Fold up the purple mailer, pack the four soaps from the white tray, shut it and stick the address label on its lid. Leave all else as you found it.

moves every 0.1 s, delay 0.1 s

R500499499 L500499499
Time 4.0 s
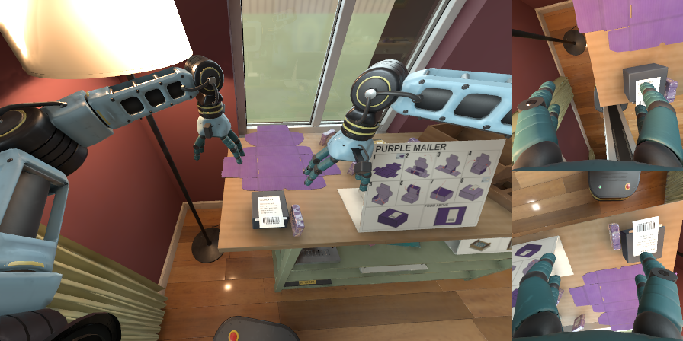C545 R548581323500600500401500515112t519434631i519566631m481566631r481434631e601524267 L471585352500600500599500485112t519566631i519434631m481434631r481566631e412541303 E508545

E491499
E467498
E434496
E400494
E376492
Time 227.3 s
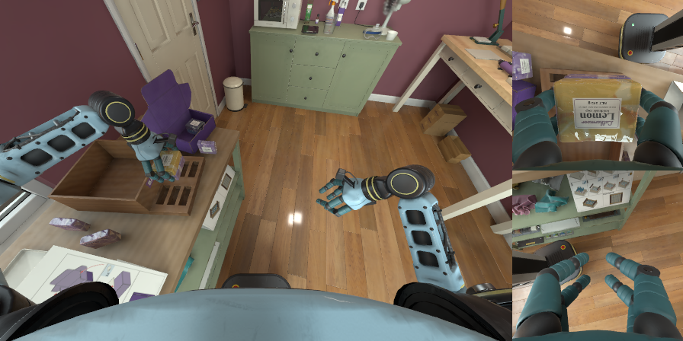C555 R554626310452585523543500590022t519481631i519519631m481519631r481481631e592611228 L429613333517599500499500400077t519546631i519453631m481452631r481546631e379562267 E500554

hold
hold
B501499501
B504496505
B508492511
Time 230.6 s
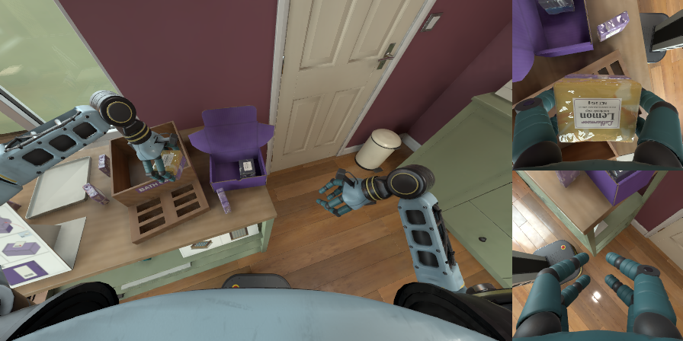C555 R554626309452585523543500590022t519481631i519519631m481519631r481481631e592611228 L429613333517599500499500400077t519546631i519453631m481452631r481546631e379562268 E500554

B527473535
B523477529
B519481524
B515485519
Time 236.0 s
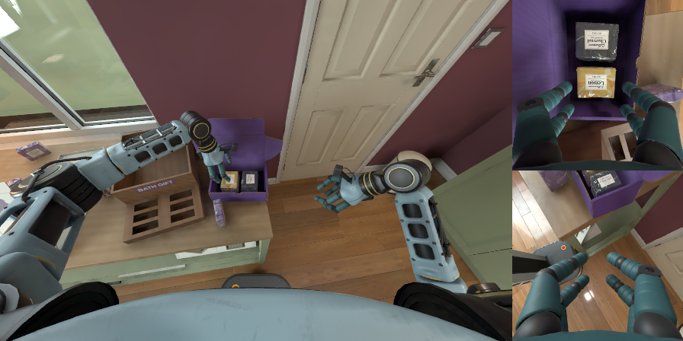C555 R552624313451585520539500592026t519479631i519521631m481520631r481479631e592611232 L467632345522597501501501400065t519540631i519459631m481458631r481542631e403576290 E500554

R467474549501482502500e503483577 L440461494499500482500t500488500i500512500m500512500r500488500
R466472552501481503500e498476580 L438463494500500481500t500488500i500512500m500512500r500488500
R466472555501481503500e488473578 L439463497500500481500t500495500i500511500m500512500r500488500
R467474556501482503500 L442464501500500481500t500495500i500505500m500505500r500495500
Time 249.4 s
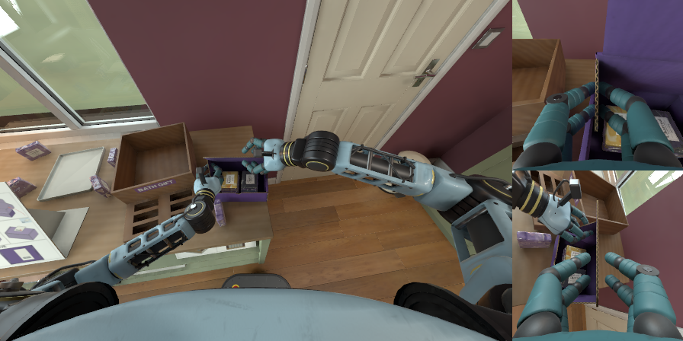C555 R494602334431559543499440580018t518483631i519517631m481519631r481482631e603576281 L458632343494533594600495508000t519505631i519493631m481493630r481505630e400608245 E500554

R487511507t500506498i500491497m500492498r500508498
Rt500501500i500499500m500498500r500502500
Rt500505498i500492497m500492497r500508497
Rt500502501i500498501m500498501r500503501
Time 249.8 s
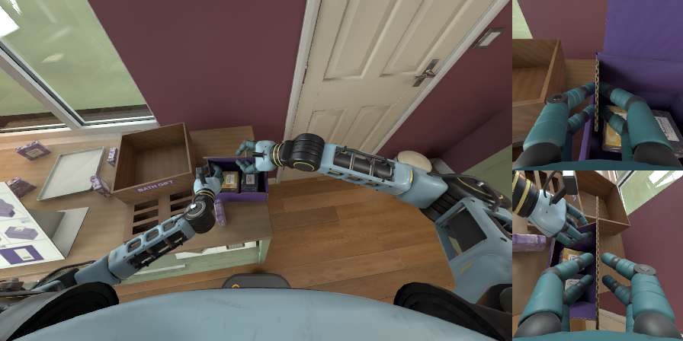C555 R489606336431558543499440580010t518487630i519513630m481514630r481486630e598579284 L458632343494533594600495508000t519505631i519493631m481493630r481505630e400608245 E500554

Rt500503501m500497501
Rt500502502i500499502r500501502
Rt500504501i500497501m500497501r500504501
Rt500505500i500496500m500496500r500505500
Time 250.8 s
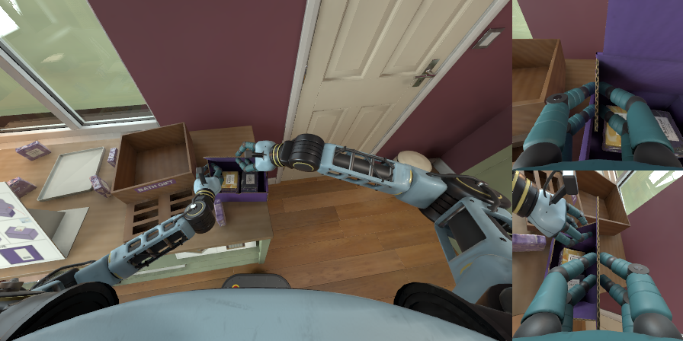C555 R489606336431558543499440580000t518494631i519507631m481506630r481493631e598579284 L458632343494533594600495508000t519505631i519493631m481493630r481505630e400608245 E500554

Rr500535474 Lt500493497i500511494m500510495r500492496
Rt500524485 Lt500501500i500499500m500499500r500501500
Lt500503500i500497500m500497500r500503500
Lt500505500i500495500m500495500r500505500
Lt500509499i500493499m500492500r500509500
L501499499t500507500i500493500m500492500r500507501
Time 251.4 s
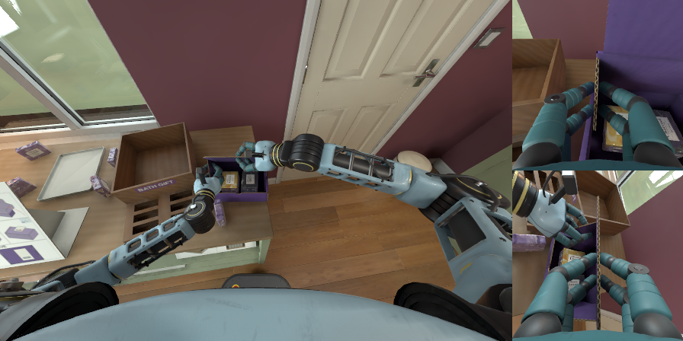C555 R489606336431558543499440580000t518495630i519507631m481506630r481493631e598579284 L458632343494533594600495508003t519509631i519489631m481488631r481508630e400608245 E500554

Li500496500m500493500
L501498497i500499500m500497500
L499495488500502501500m500502500e496498490
L498491478499504503500m500504500r500501500e491496479
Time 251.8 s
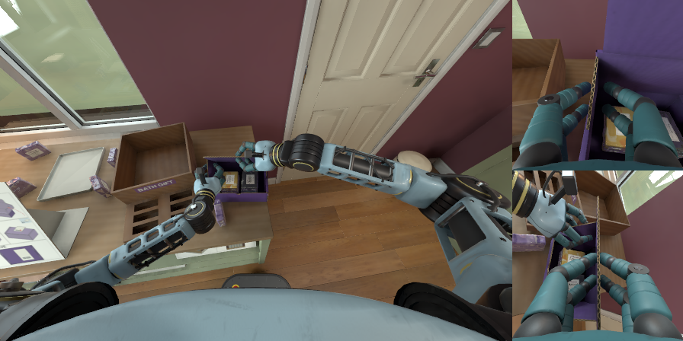C555 R489606336431558543499440580000t518495630i519507631m481506630r481494631e598579284 L458632343494533594600495508015t519516631i519484631m481480631r481515631e400608245 E500554

L494486468497508505500e484490470
L491483466495511508500e477483469
L488484476493514510500e472476480
L486486491491517512500e469469498
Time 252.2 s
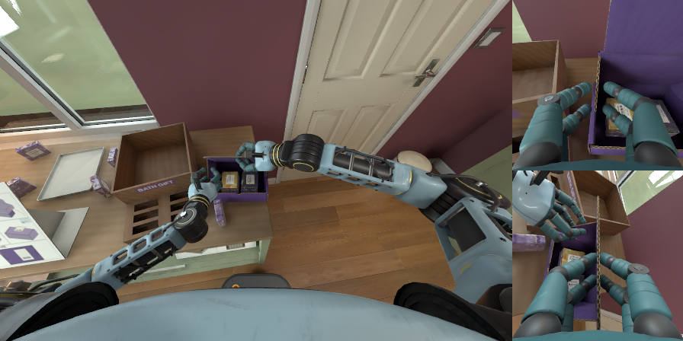C555 R489606336431558543499440580000t518495630i519507631m481506630r481494631e598579284 L456629335499536593600499501015t519516631i519484631m481484631r481516631e396605237 E500554

R501501498504500500500 L485489503489518512500e467463513
R501502497508500500500 L484490508488518512500e467458522
R501504495514500500500 L484491509488517512500
R501505494518500500500 L483491510488517513500
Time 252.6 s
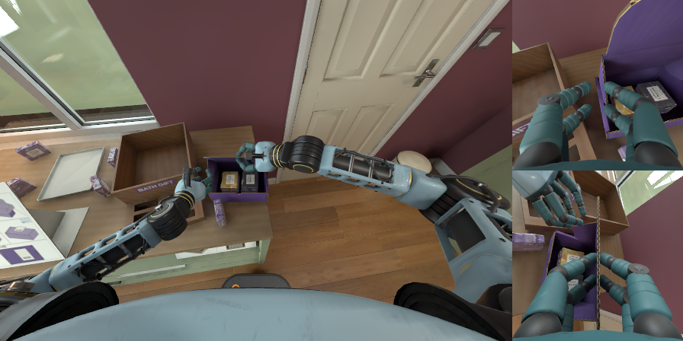C555 R489606336431557545499437578000t519495630i519507631m481506630r481494631e598580283 L452626333512547588598511481015t519516631i519484631m481484631r481518632e385594238 E500554

R501506493522500500500e504519483 L482491511487517513500r500493498
R502507493524500500500e504521480 L481491511487517513500r500487497
R502508493525500500500e503524477 L480490511487517513500r500480495
R503508494525500500500t500522486i500464473e502526474 L480490511488517513500t499508500i500492500m500492500r500481495
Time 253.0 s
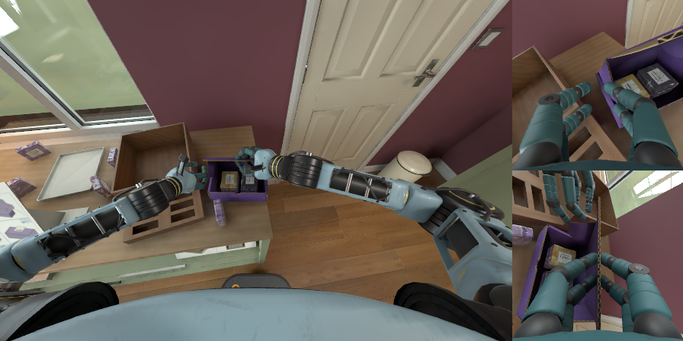C555 R489608335431546557500422563000t519495630i519508631m481506630r481493631e599586279 L448624336521561577589520460015t519516631i519484631m481484631r481535634e378581246 E500554

R501508494526500501500e499529473 L486489509488518512500t499520500i500480500m500480500r500510498
R501508495526500501500e496530471 L491487508488518512500t500528500i500472500m500472500r500528500
R501509496526500500500 L497484505487518512500r500527501
R501509497526500500500 L503482503487518512500
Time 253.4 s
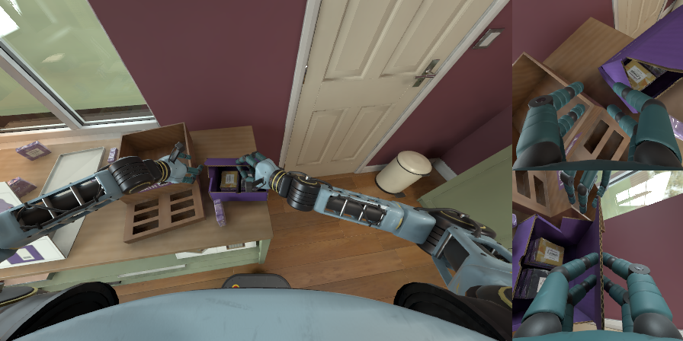C555 R489610334431528567501408539000t519496630i519508631m481506630r481493631e599594271 L442621340524573564577526441048t518533631i519469632m481469631r481528631e376573250 E500554

R501509498526500500500 L508480501487518512500m500494500
R500509498526500500500 L511479501487518512500
R498506498527499500500 L512479500487518512500
R496504498527499500500t500521488i500463472 L511479500488517512500
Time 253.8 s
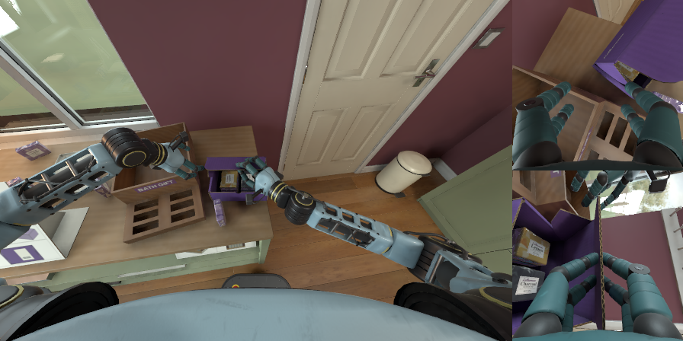C555 R489612334431508572501401513000t519496630i519508631m481505630r481493631e595605259 L443615341525585547560525424073t519545631i519456631m481455631r481544631e378574258 E500554

R497505500525500499500e390548396 L510481499489516511500
R504516500520502497500e376531401 L509482499490515510500
R507522499517503496500e391511431 L510483499490514509500t500502500
R507521499519503498500 L514484500490514510500
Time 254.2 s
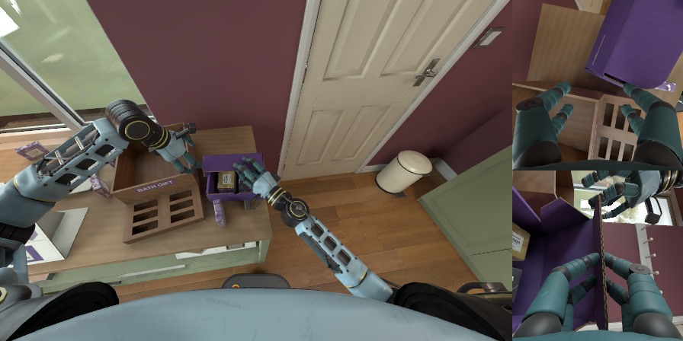C555 R487612334430488570503401485000t519497630i519509631m481505630r481493631e569620231 L446609340520593531541521411071t518543631i519455631m481455631r481545631e384576268 E500554

R505512502523502500500 L522487502489515511500
R504510505525501500500e466498511 L535494504488517512500
R503508506525501500500e481500521 L547501505487517512500e547496547
R502507507525501500500e493502527 L557509505488517512500e552490547
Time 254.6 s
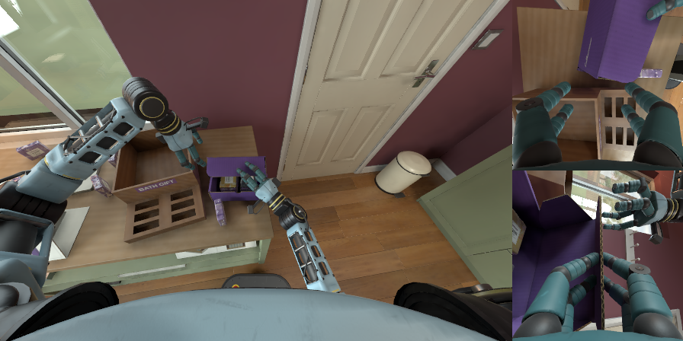C555 R489618334431476568501406467000t519496630i519509631m481506630r481493631e548619225 L451605341515597519525515404073t518545631i519455631m481455631r481545631e394576281 E500554

R502505506522501500500e498502529 L559515504489515511500t500499500i500502500m500502500r500498500e552486541
R502503505518501501500e499501525 L549522503492512509500t500494500i500509500m500509500r500491500e544491529
R502501504513501500500 L534527502495508506500t500498500i500503500m500502500r500498500
R502500502 L518528500i500499500r500501500
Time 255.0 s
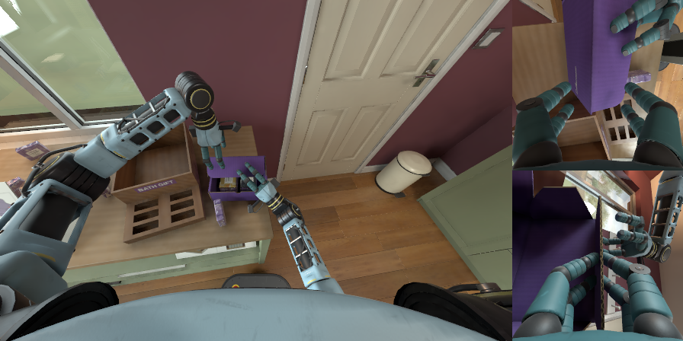C555 R489620335431459559501417444000t519496630i519509631m481506630r481493631e545619232 L467609342504600503506503400072t518545631i519456631m481456631r481544631e410573294 E500554

R502499501504501500500 L508524499m500497500
R501498500t499519488i500462471 L503515498t500501500
hold
hold
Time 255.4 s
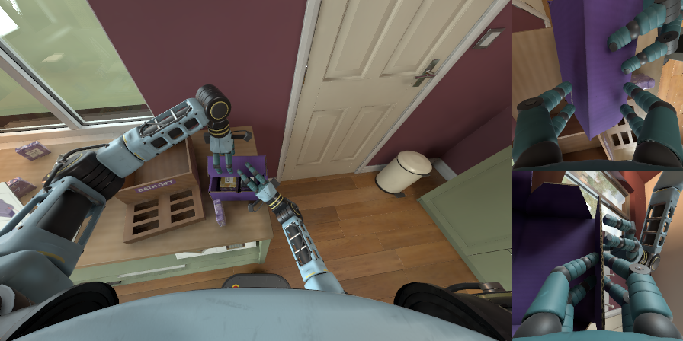C555 R489621336431454556501422437000t519496630i519509631m481505630r481493631e545619235 L474618342500600500501500400069t518543631i519457631m481457631r481543631e414575295 E500554

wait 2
Rt500513493i500473483m500477485r500525485 L500499499
Rt500503498i500493497m500494497r500506497
Rt500498500i500502500m500502500r500498500
Rt500497500i500503500m500504500r500497500
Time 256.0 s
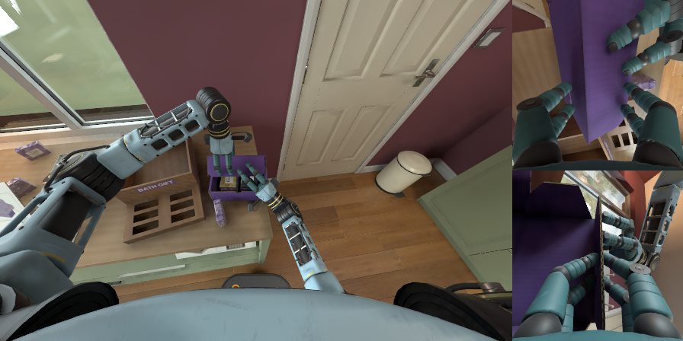C555 R489620336432454556501422437000t519496630i519509631m481506630r481492631e545619235 L473618342500600500501500400070t518543631i519457631m481457631r481543631e414575295 E500554

Rt500492500i500506500m500507500r500494500
Rt500489501i500508499m500510500r500491500
Ri500507499m500507501r500493500
Ri500502500r500497500
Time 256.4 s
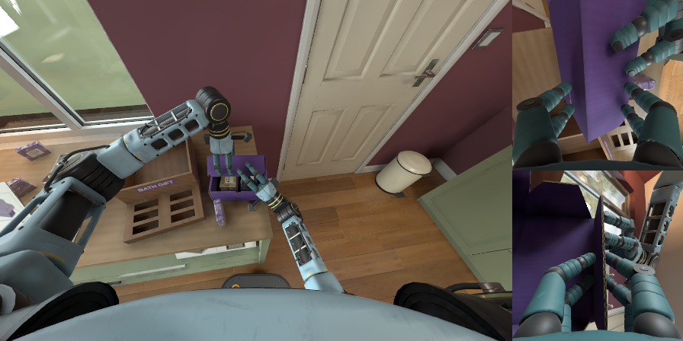C555 R489620336432454556501422437011t519488630i519515631m481512630r481486631e545620235 L473618342500600500501500400070t518543631i519457631m481457631r481544631e414575296 E500554

R503501497i500499500
R509506491m500501500
R519511485 Lr500499500
R533516480
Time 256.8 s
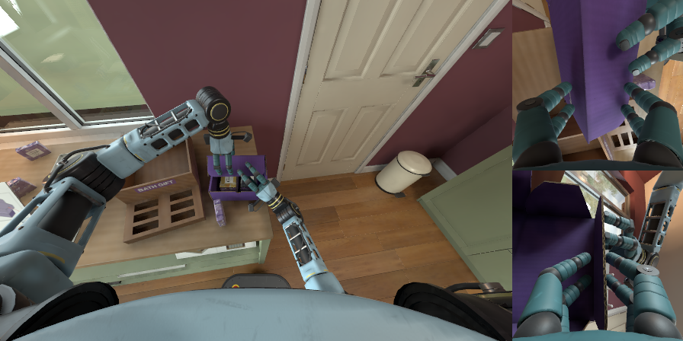C555 R490621336432454556501423437019t519483631i519518631m481516631r481483631e545620235 L473618342500600500501500400071t518544631i519457631m481457631r481544631e414575296 E500554

R545516480500500500500t500498500i500502500m500502500r500498500
R555511488499501500500
R558503501496503500500
R553495517492507500500
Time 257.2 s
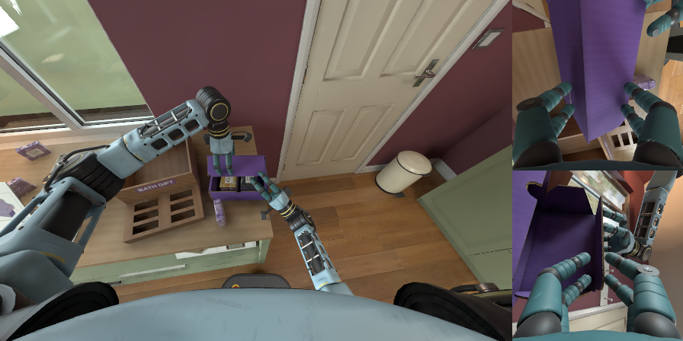C555 R502626330431454557500422437021t519482631i519518631m481518631r481482631e552620229 L473618342500600500501500400071t518544631i519457631m481457631r481544631e414575296 E500554

R542490528487511499500 L500501499502500500500t500499500i500501500m500501500r500499500
R532487535484514499500 L500504499505500500500t500493500i500511500m500510500r500489500
R525486536482515499500e504500497 L499508499509500500500t500487499i500520498m500520498r500479498
R523487533481516500500 L499512499514500500500t500482498i500526496m500526496r500473496
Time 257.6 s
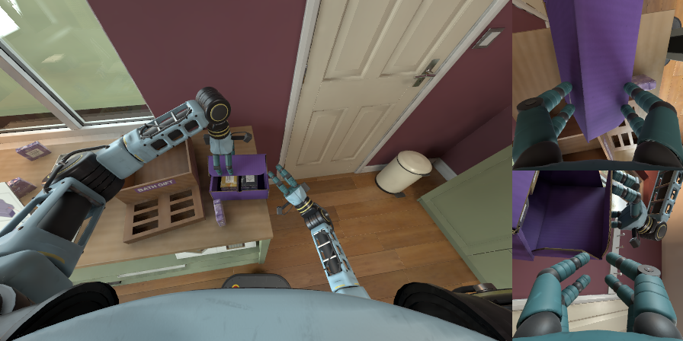C555 R516624336436461566495417445022t519482631i519519631m481519631r481481631e558620227 L473618342500600501501501400070t518543631i519457631m481457631r481544631e413575295 E500554

R521489529480516501500 L500514498519500501500t500490499i500515498m500515498r500483498
R520490523480515503500 L500513496522500501500i500507499m500506499r500491499
R518491518480515503500 L500512494523500500500t500501500i500500501m500499500r500497500
R517492514480514504500 L500513492521500500500i500499500
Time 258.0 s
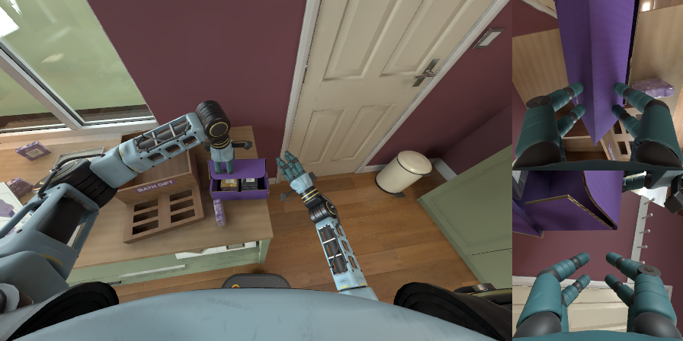C555 R524621347448477582488407466022t519482631i519519631m481519631r481481631e561620226 L473622342500599516501516401040t518529630i519473630m481474630r481529630e409578292 E500554

R516494510480514504500 L500515491518501500500r500499500
R515497504480513504500 L500517490517501500500t500499500i500501499m500501500
R514501497480513503500 L500518489516501500500t500498500i500501500r500501500
R514504492479513503500 L500518488516500500500
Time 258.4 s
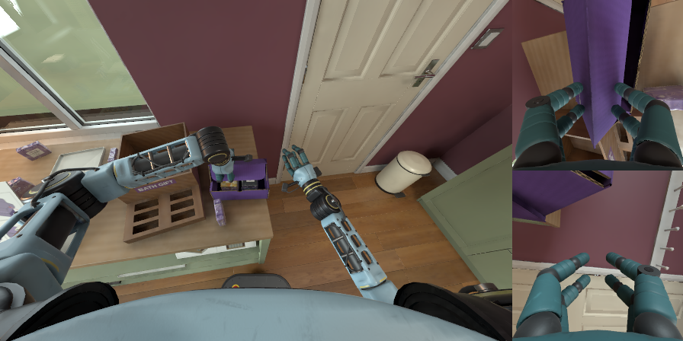C555 R530619352462494592488401489022t519481631i519519631m481519631r481481631e579617230 L473626341499592538501538408041t518530630i519473630m481473630r481528630e404581288 E500554

R513506489478512502500 L500519488516500500500i500501500
R512508485478512502500 L500519488515500500500
R511510480477511501500 L500519490514500500500e495509489
R510511474477511500500e516488505 L500517491511500500500m500502500
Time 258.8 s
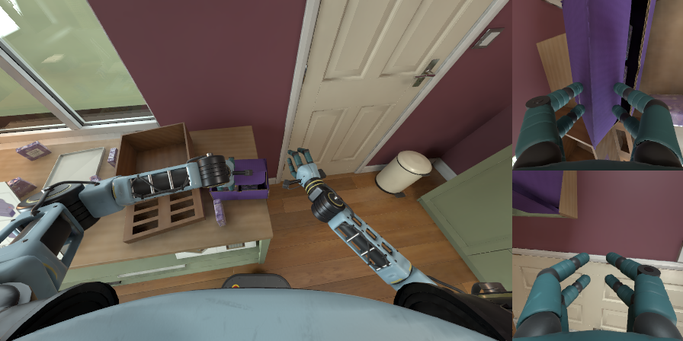C555 R534620350475515596492401513022t519481631i519519631m481519631r481481631e595610236 L473631338499584554501554416040t518529630i519473630m481473630r481530630e401585283 E500554

R509511471478510500500e512491502 L500513493509500500500i500502500r500499501
R509511470479510499500e508495500 L500508495t500498500
R508509472481509499500 Li500503500r500498501
R506507477485507499500 L499502499i500504499m500504499
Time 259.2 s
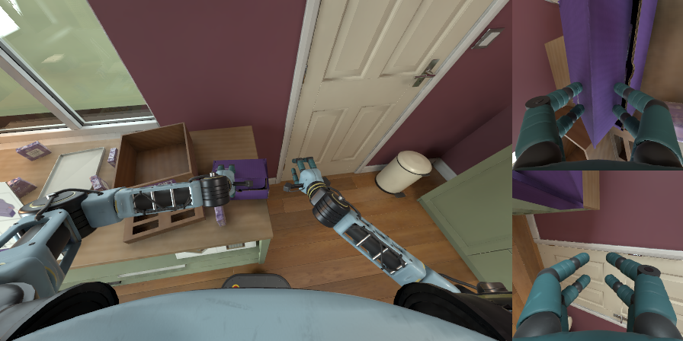C555 R538625341487541590497409541022t519481631i519519631m481519631r481481631e599606237 L473636335499577564501564423041t518529630i519472630m481473630r481530630e400587281 E500554

R504505484489505500500 Lr500498500
R502503491494503500500 Lt500498500m500505499
Li500505499r500497500
Lt500497499m500505499r500497499
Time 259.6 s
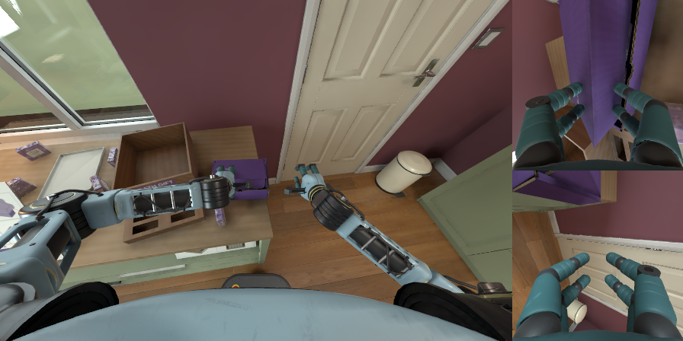C555 R540628334493554584499416554022t519481631i519519631m481519631r481481631e600606236 L473636335499576565501565424040t518529630i519472630m481473630r481530631e400587280 E500554

hold
Li500505499m500506498
Lt500500499i500503499m500503499r500499500
L500500498498500500500t500511500i500491500m500491500r500509500
L500500497494500500500t500513501i500488501m500487501r500512501
